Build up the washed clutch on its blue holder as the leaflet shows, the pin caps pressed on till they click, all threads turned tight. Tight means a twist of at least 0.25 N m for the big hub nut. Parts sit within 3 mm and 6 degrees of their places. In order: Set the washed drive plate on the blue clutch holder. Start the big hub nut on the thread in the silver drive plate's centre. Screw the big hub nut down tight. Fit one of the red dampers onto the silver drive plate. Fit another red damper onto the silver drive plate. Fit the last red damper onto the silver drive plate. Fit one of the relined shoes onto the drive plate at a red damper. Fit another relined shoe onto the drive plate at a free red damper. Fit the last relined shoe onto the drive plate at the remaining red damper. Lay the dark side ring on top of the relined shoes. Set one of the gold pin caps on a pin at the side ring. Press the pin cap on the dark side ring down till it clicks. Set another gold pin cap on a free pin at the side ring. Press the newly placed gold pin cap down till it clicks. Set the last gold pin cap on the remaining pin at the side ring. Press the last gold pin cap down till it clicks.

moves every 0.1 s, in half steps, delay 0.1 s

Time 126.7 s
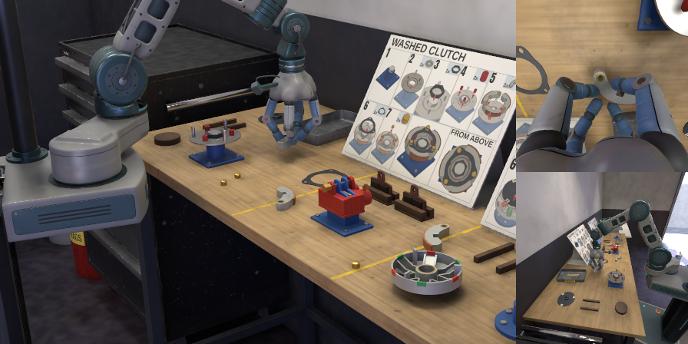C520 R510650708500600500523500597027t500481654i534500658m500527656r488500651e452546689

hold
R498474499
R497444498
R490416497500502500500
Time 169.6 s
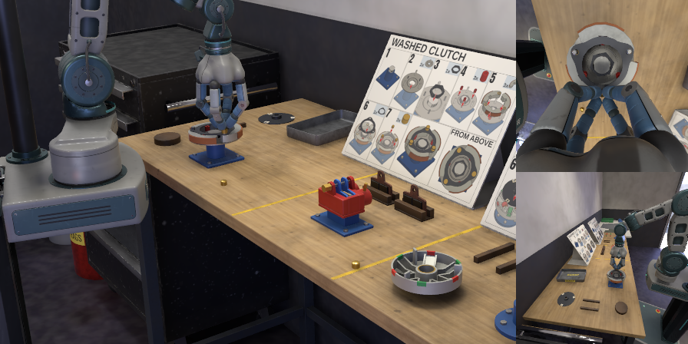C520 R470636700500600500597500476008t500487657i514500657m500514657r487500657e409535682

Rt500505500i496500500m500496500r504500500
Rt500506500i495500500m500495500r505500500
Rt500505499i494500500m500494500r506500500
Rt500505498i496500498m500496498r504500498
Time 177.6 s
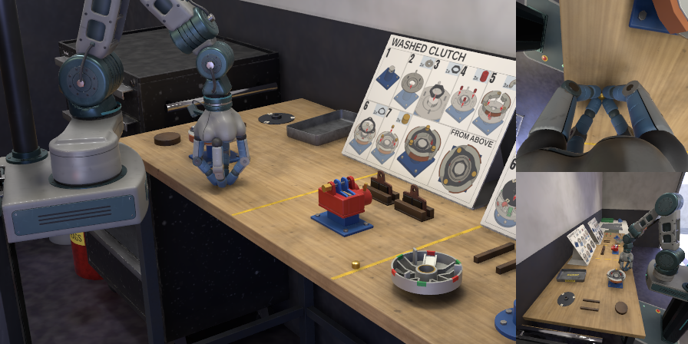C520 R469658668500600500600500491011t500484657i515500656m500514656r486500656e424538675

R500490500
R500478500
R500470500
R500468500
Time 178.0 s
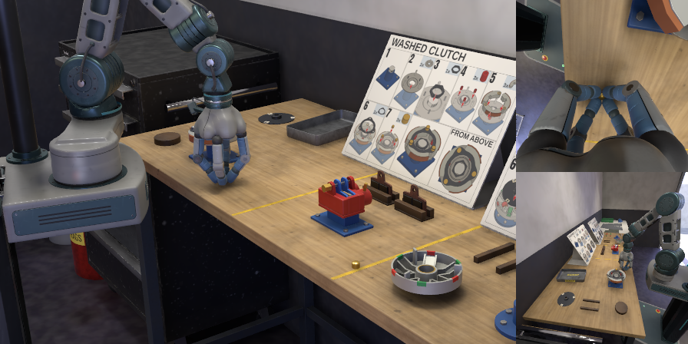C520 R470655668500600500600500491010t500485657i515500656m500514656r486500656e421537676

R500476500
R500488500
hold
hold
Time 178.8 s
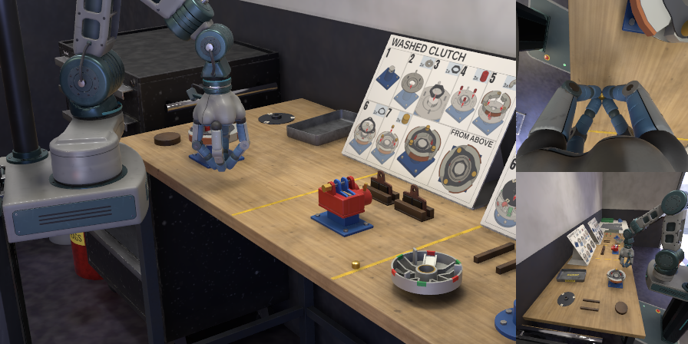C520 R470645668500600500600500492010t500485657i515500656m500514656r486500656e413535677

R500400539500454500500
R500412563500432500500
R499434581500414500500
R500458591499406502500
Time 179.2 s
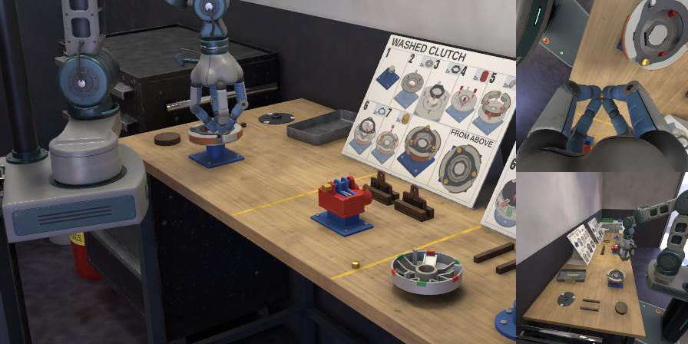C520 R470628678501600500596499528010t500485657i515500656m500514656r486500656e404534679

R502474596499406502500
R501488598502408501500
R501496598502408501500
R500502595502406501500
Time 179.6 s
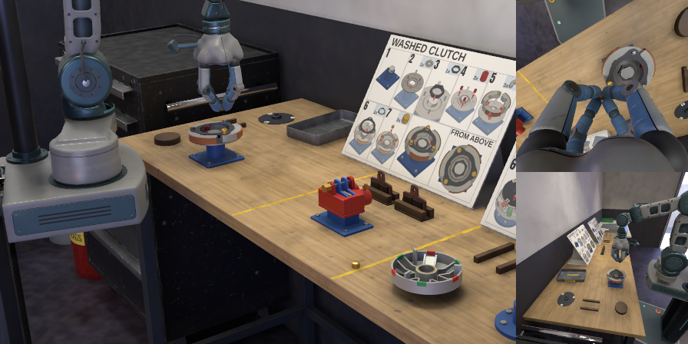C520 R470623700500600500549500587010t500485657i515500656m500514656r486500656e404535681

R501510593502406501500
R499522588503408499500e527510530
R501536577501416498500
R498550550501442498500
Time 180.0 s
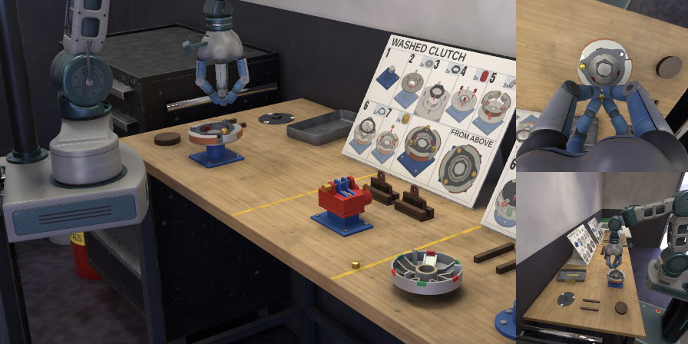C520 R470627717500600500492500600010t500485657i515500656m500514656r486500656e409536685

R501554522501472498500
R501536503
hold
R500500500502500501500
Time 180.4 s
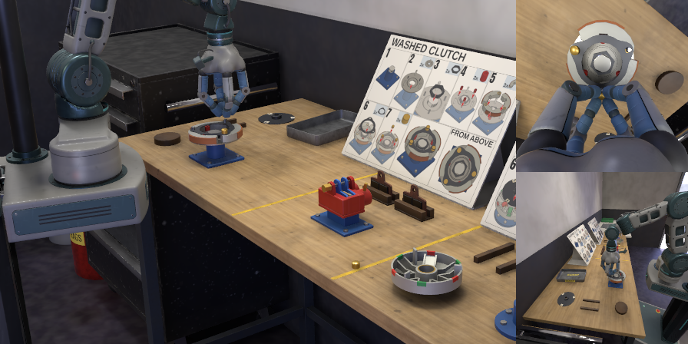C520 R469635722500600500472500596010t500485657i515500656m500514656r486500656e414538689

hold
R501500498
hold
hold
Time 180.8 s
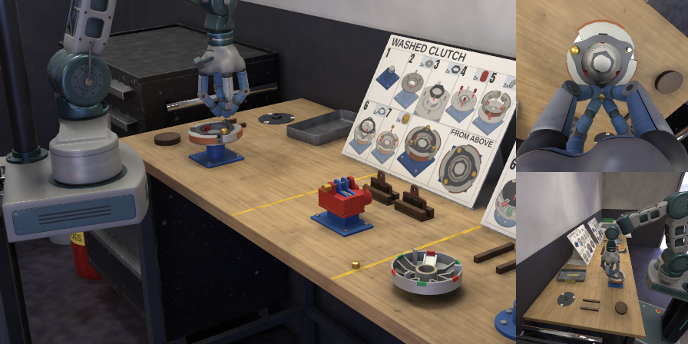C520 R469635722500600500472500596010t500485657i515500656m500514656r486500656e414538689

R501504498i496501498r504501498
R501506498t500501499i497501498r504501498
R501508498i497501498m500497498r503501498
R501510498i497501499m500497499r503501499
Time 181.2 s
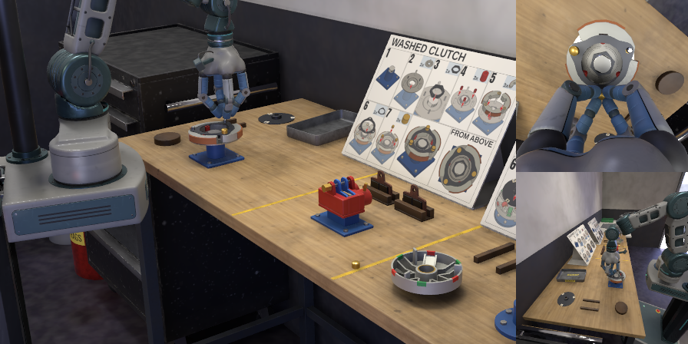C520 R470636722500600500472500596011t500484656i515500656m500514656r486500656e414538689

R498512499i497501499m500498499r503501499
R500508500t500501500i498500500m500499500r502500500
R500504500t500500501i500500499m500499500r501500500
R500496500t500499500i500500499m500501500r500500499
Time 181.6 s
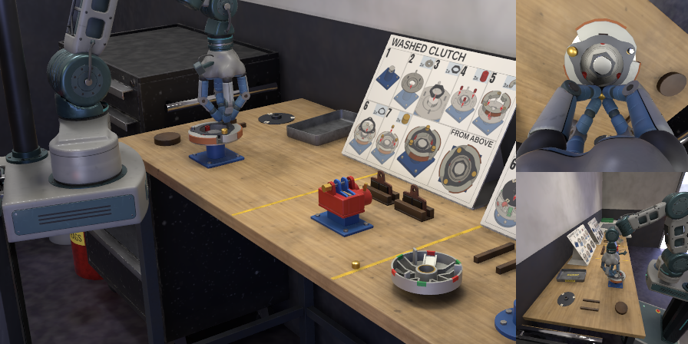C520 R469638722500600500472500596011t500485656i515500657m500515657r485500657e415538690

R500486500i500500499m500500499r500500499
R500484500t500501499i497500499m500497499r503500499
Rt500502499i497500499r504500499
R501498498m500497499
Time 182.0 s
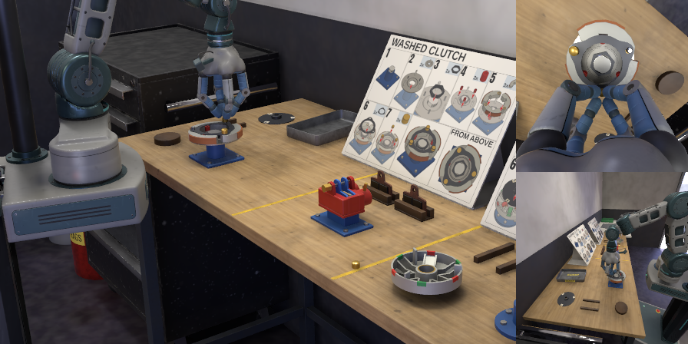C520 R469636722500600500472500596009t500485656i514500655m500513656r487500656e414538689

Rt500502502i499500502m500498502r502500502
Rt500501502
Rt500502501i499500502m500498501r502500501
Rt500505500i496500501m500495500r505500500
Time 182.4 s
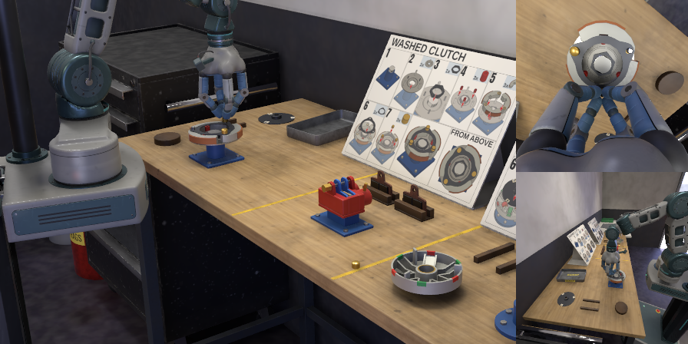C520 R470636722500600500472500596007t500486658i513500657m500512658r488500658e414538689

Rt500505500i495500500m500494500r506500500
Rt500506499i494500499m500493499r506500499
Rt500503499i496500499m500495498r505500498
R500504500t500506497i492500496m500491495r509500495
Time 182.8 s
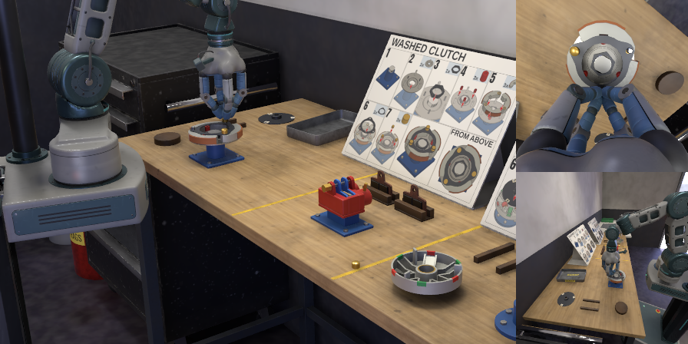C520 R470636722500600500472500596004t500489659i512500659m500511660r489500660e414538689

R500510500
R500514500t500506497i492500496
R500518500m500491496r509500496
R500522500
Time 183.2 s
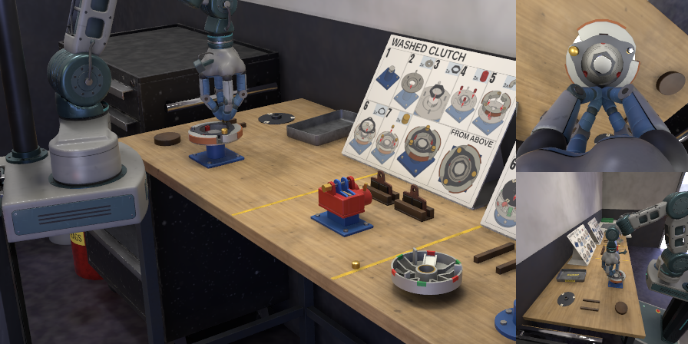C520 R470637722500600501472500596002t500489658i511500658m500511659r490500659e415538689

R498528499
R500530500
hold
R500524500
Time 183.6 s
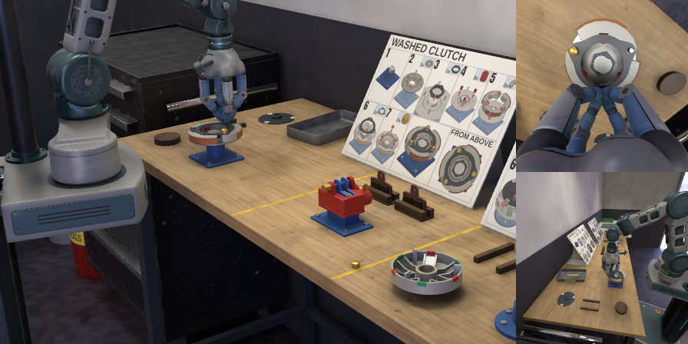C520 R470637722501600501472499596002t500489658i510500658m500510659r490500659e415538690

R498514499
R498504499
R500498500
R500494500t500503499i496500498m500496498r504500498
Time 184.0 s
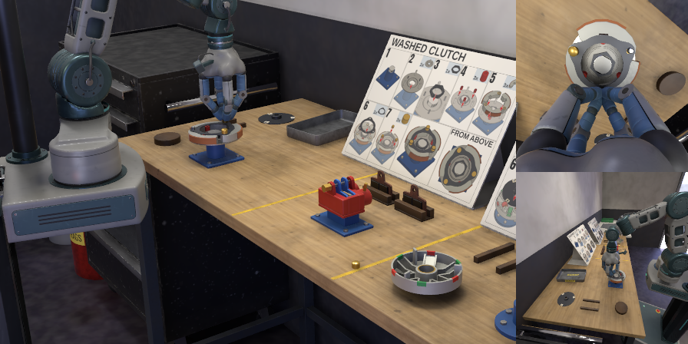C520 R470637722500600501472499596002t500489658i511500658m500511659r490500659e414538689

Rt500501499i499500499m500499499r500500499
Rt500492499i508500499m500509498r491500498
Rm500508498
hold
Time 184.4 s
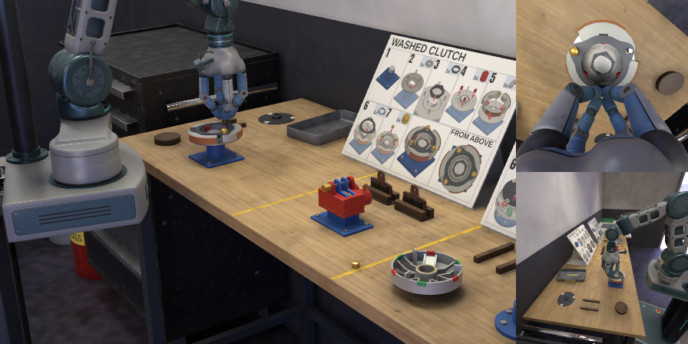C520 R470636722500600500472500596014t500483658i516500658m500516658r484500658e414538689

hold
Rm500501500r499500500
hold
R500506500
R500514500
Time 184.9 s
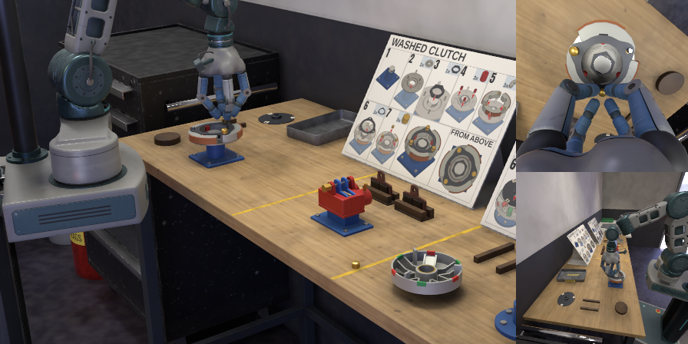C520 R470636722500600500472500596019t500481658i519500658m500519657r481500657e414538689

R500516500t500505500i495500500m500495500r505500500
hold
Rt500505500i495500500m500495500r505500500
Rt500501499i499500499m500499499r501500499
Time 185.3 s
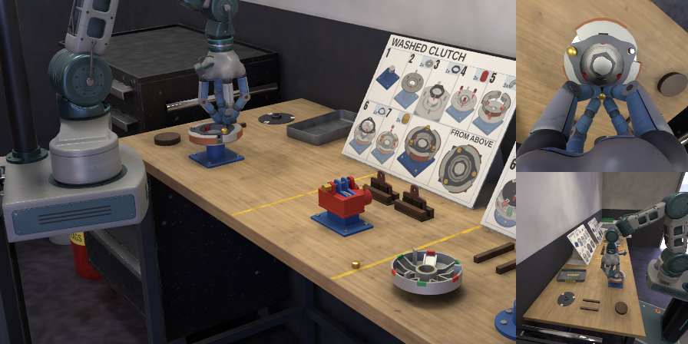C520 R469639722500600500472500596012t500485658i516500658m500516658r485500658e415538690

Rt500503498i495500497m500495497r504500497
Rr504500498
R500498500i494500498m500495498
R500494500t500503499
R500488500i495500498
R501482498
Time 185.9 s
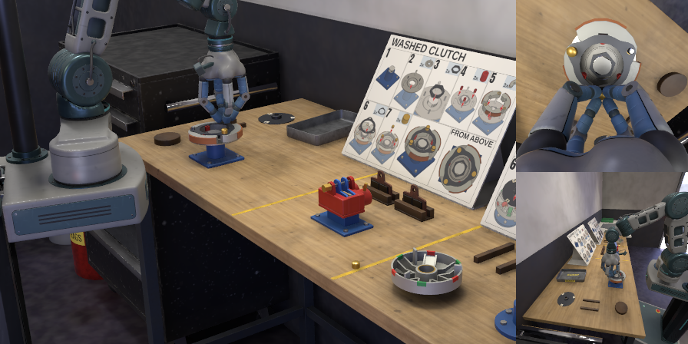C520 R469638722500600500472500596009t500486657i515500657m500514657r486500657e415538690

R501486498
Rr502500499
R500498500t500501501i499500501m500499501r501500501
Rt500501500i498500499m500498499r502500499
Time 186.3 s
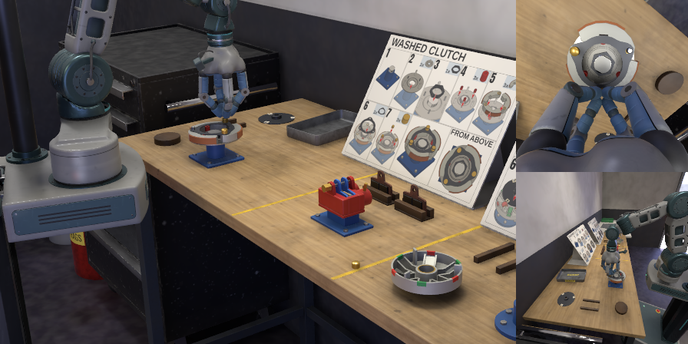C520 R469635722500600500472500596006t500488657i512500657m500512656r488500657e414538689

Ri497500499m500497499r503500499
R501496498501500498500t500501500i499500500m500499500r501500500
R503474490507500492500t500498501i502500501m500502501r498500501
R507452472516500484500t500495501i505500501m500506501r495500501
R519446432534498466500t500492500i507500500m500508500r493500500
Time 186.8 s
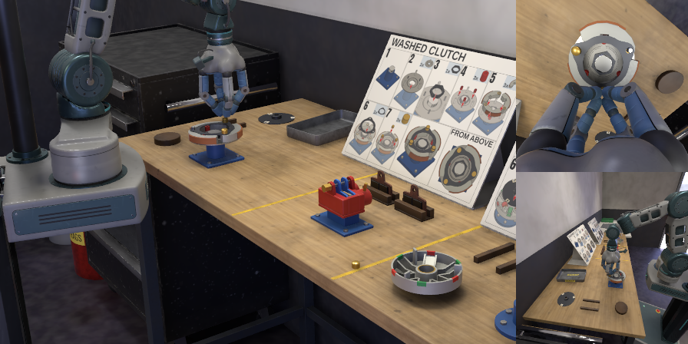C520 R470633721502600502472499596006t500487657i513500657m500513657r487500657e412537687

R532454398545498452500t500495500i505500500m500505500r495500500
R539466379535498449500t500493500i507500500m500507500r493500500
R542478376518500453500e451504516
R546488374502502462500r496500500
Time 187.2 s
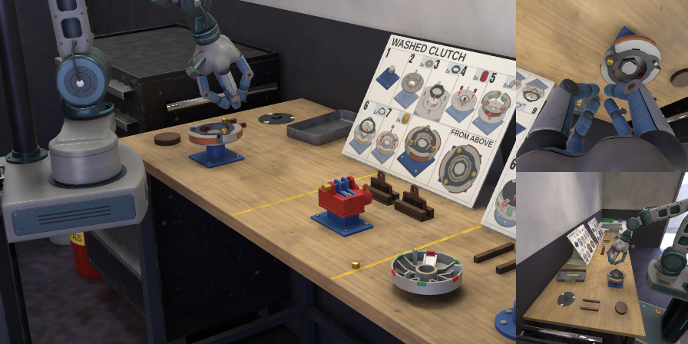C520 R477623703531591527468483593021t500480658i519500658m500520657r481500657e392535679

R547490370492504470500
R548494371485506475500
R549498373481506477500
R547498372477506480500
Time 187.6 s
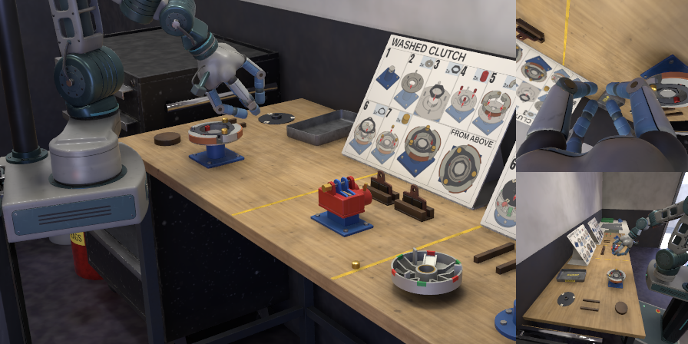C520 R487621677553581525466493594028t500476658i523500658m500523657r477500658e395535683

R547498372473508482500
R546502374474508480500
R546502374474508478500
R549504373473510479500e548506449
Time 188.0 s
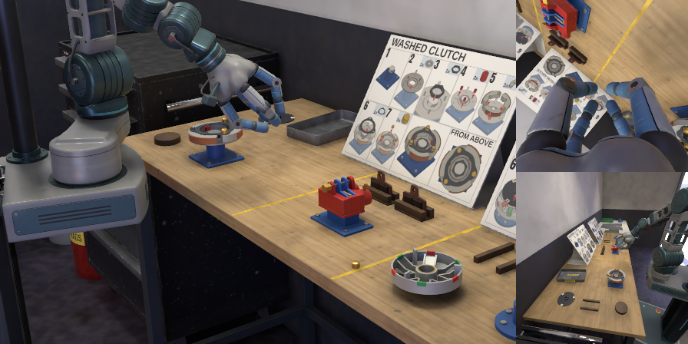C520 R498620649565576509471514595028t500476658i523500658m500524657r477500658e407534678

R549506373470510484500e554506451
R548506375470510492500e565508452
R551508374474510501500
R552510375478508510500
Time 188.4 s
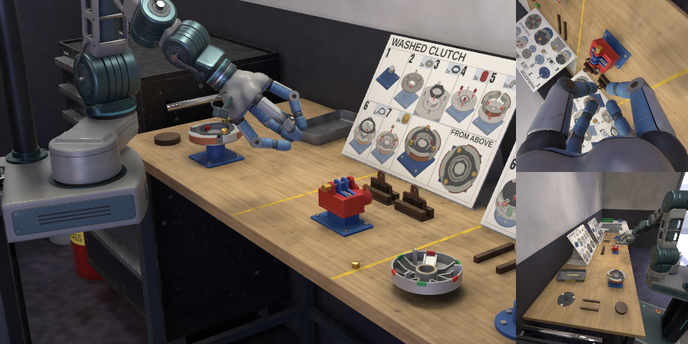C520 R508621622573568490479536591028t500476658i523500658m500524657r477500657e420536668

R550512376483506520500
R552514375490504533500
R555520375497504545500
R557530376509502556500
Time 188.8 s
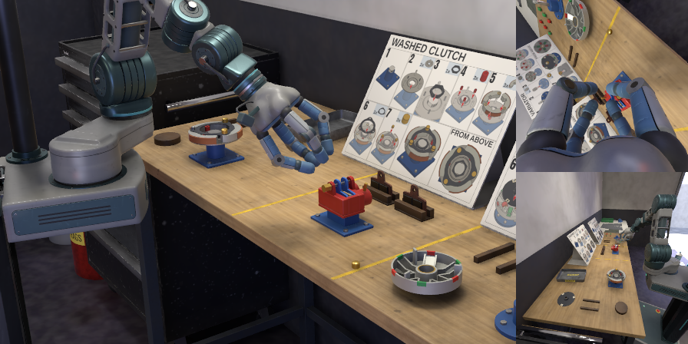C520 R518624595562576479476544587028t500476658i523500658m500524657r477500658e436540654

R554540381518500564500
R546556397524498565500
R537568417526498562500
R524570447522500545500
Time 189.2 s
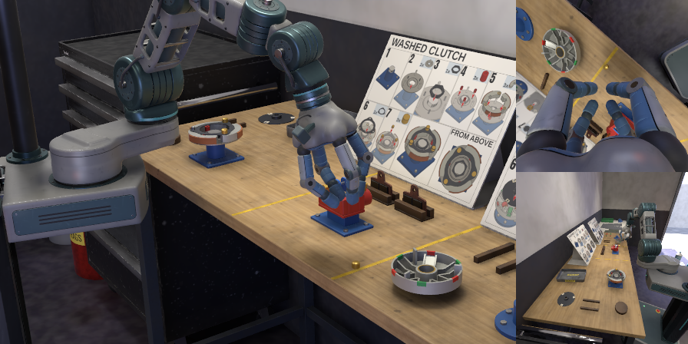C520 R528633571523597489461520590028t500476658i523500658m500524657r477500657e466552629

R513564473514500524500
R504542493
R500516500501500503500
R501502503500500500500
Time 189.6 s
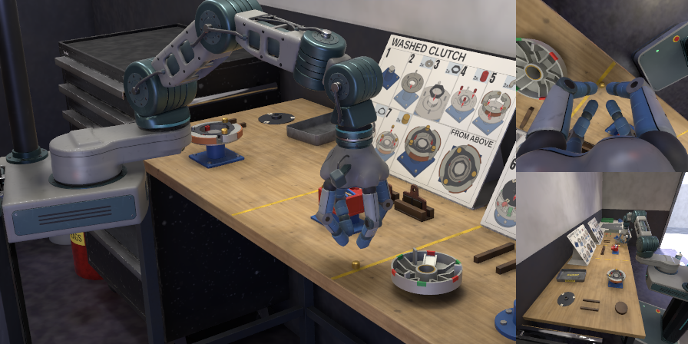C520 R531647564500600500459500591028t500476658i523500658m500524657r477500657e482565613

hold
hold
R500518500
R503538499
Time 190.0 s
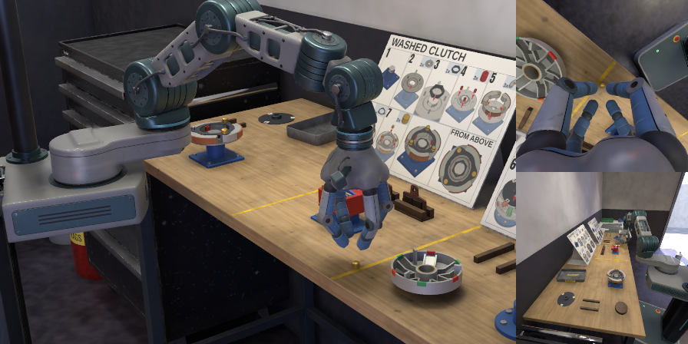C520 R531647564500600500459500591028t500476658i523500658m500524657r477500658e481565614

R503544499
R502540501
R500534500e502520501
R500526500
